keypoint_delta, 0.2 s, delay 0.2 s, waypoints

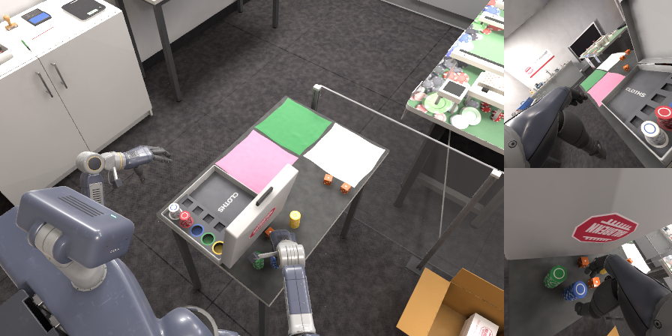R 59 1190 545, 0 100 -1, -11 1 99, 60, tips 15 10 124, 24 84 125, 6 84 126, -10 41 66, -21 39 60. L -357 1082 810, 29 94 19, -78 34 -52, 96, tips 15 12 123, 21 -106 124, 4 -106 125, -13 -107 122, -28 -104 102. Base. Camera 1284, -2 80 60, 100 2 0

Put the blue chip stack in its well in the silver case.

R500500500499500495499499504t500500500i500500500m500500500r500500500l500500499 L500500499 B500500500
